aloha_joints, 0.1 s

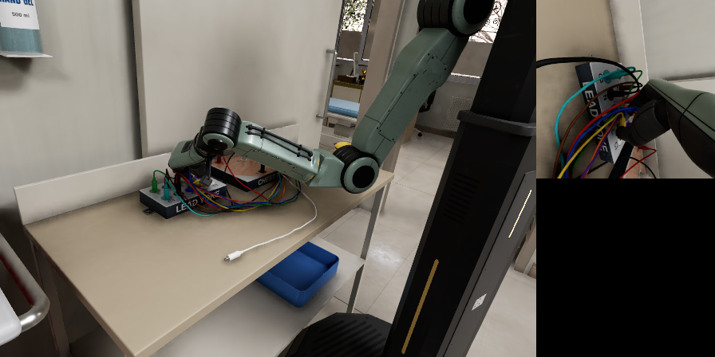R joints -75 19 94 -49 -93 10, 383 460 55, 40 -47 -79, 77 64 0, 5, tips 19 38 149, 21 73 150, 7 52 90, -13 48 79. Torso joints 608. Base. Camera -378 748 424, 76 -51 -40, -52 -85 9
[-1.309, 0.326, 1.646, -0.848, -1.623, 0.178, 0.05, 0.019, 0.038, 0.149, 0.021, 0.073, 0.150, 0.007, 0.052, 0.090, -0.013, 0.048, 0.079, 0.608, 0.000, 0.000, 0.000]

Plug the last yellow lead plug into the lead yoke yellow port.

[-1.310, 0.326, 1.646, -0.847, -1.623, 0.176, 0.03, 0.019, 0.041, 0.149, 0.021, 0.071, 0.150, 0.007, 0.052, 0.089, -0.013, 0.049, 0.080, 0.608, 0.000, 0.000, 0.000]
